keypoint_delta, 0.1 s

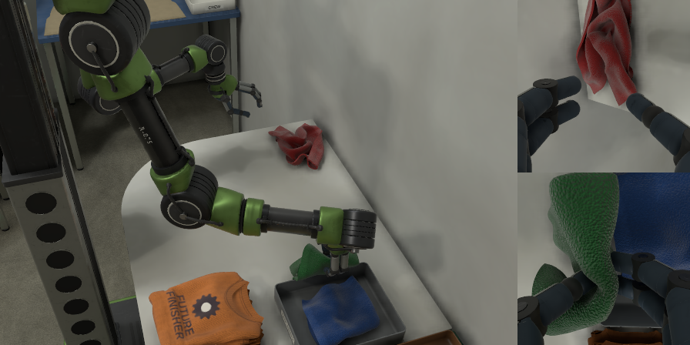R 174 1039 877, -3 99 10, 30 11 -95, 6, tips 0 -11 143, 12 11 144, -12 12 145. L -17 996 1473, 74 67 3, -67 74 -4, 39, tips 0 28 146, 12 -27 147, -12 -28 147. Base. Camera 1152, 0 65 76, 100 0 0

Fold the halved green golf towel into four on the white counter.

R509508476497499502494499513t500525486i500482492m500481491 L500500500497504500503497501t500500500i500500500m500501500
